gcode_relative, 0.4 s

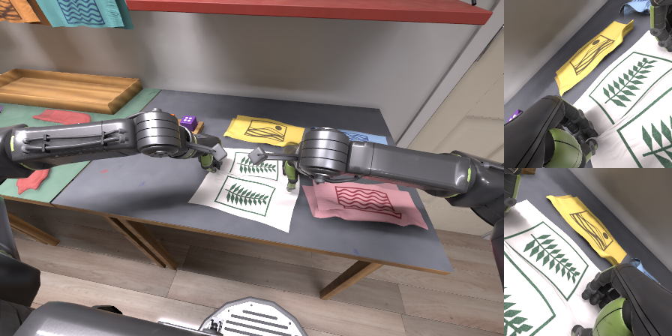R 437 -23 15, 1 0 -100, 99 17 1, 37, tips 15 21 124, 21 72 126, 4 72 126, -13 73 121, -28 74 109. L 437 182 14, 1 -1 -100, -98 19 -1, 0, tips 16 -45 121, 22 -57 125, 4 -55 123, -13 -54 122, -28 -56 109. Base. Head 10 48. Camera 99 15 422, 66 12 -74, 18 -98 0

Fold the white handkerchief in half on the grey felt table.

T1 G91 G1 X-0.1 Y-0.1 Z3.3 A0.0 B0.0 C0.0 S33.9
T1 M100 (thumb) -0.3 3.9 -0.1
T1 M100 (index) 0.0 -0.9 0.0
T1 M100 (middle) 0.0 -1.0 0.0
T1 M100 (ring) 0.0 -1.1 0.0
T1 M100 (little) -0.1 -0.2 0.0
T2 G91 G1 X-0.2 Y0.1 Z3.0 A-0.1 B-0.5 C0.1 S0.0
T2 M100 (thumb) -0.1 -2.2 -0.3
T2 M100 (index) -0.4 1.4 -0.5
T2 M100 (middle) 0.0 2.4 -0.1
T2 M100 (ring) 0.0 1.3 0.1
T2 M100 (little) 0.2 2.5 0.0
